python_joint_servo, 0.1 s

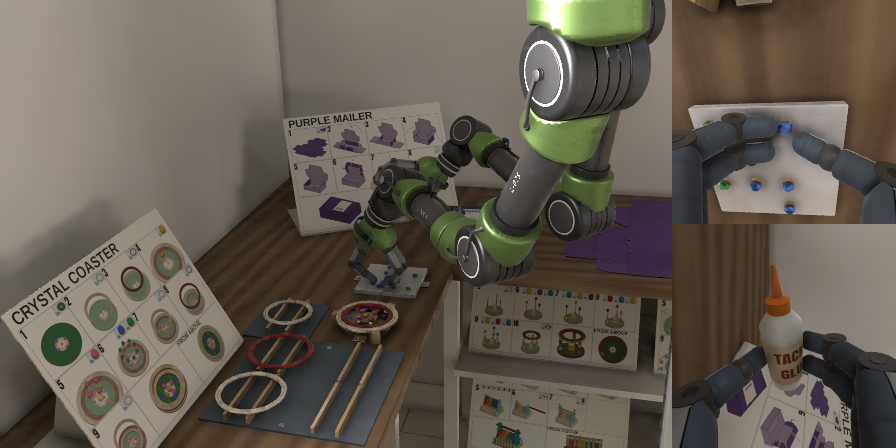R joints 37 2 108 31 -88 -57, 579 -382 932, 90 38 -21, 18 12 98, 26, tips 0 -22 145, 12 21 146, -12 22 146. L joints -46 25 72 -25 -71 -135, 510 -168 794, -7 0 -100, 100 -6 -7, 12, tips 0 15 129, 12 -14 131, -12 -14 130. Torso joints 598. Base. Camera -30 1235 1546, 38 -84 -38, -92 -39 -5
right.servo_j([0.652, 0.040, 1.883, 0.544, -1.529, -0.986])
right.gripper.move(0.026)
right.move_thumb(0.000, -0.022, 0.145)
right.move_index(0.012, 0.021, 0.146)
right.move_middle(-0.012, 0.022, 0.146)
left.servo_j([-0.799, 0.436, 1.264, -0.430, -1.241, -2.354])
left.gripper.move(0.012)
left.move_thumb(0.000, 0.015, 0.129)
left.move_index(0.012, -0.014, 0.131)
left.move_middle(-0.012, -0.014, 0.130)
torso.move(0.598)
base.move(0.000, 0.000, 0.000)

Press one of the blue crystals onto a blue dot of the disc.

right.gripper.move(0.011)
right.move_thumb(0.000, -0.014, 0.143)
right.move_index(0.012, 0.016, 0.145)
right.move_middle(-0.012, 0.014, 0.144)
left.servo_j([-0.798, 0.434, 1.267, -0.430, -1.241, -2.355])
left.gripper.move(0.003)
left.move_thumb(0.000, 0.010, 0.129)
left.move_index(0.012, -0.009, 0.131)
left.move_middle(-0.012, -0.009, 0.130)
